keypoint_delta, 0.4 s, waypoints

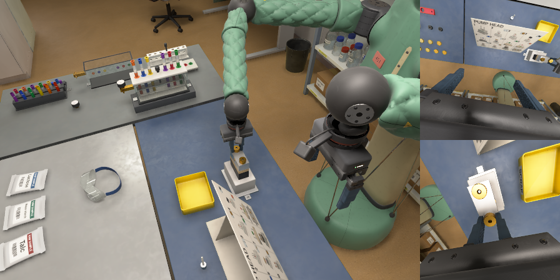R 46 885 783, 0 100 0, -97 0 -25, 25. L 202 510 361, 0 100 0, -26 0 97, 110. Camera 1863, -5 73 68, 100 6 0

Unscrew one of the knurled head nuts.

R500500499474499527527499476 L500500501501501499501500499
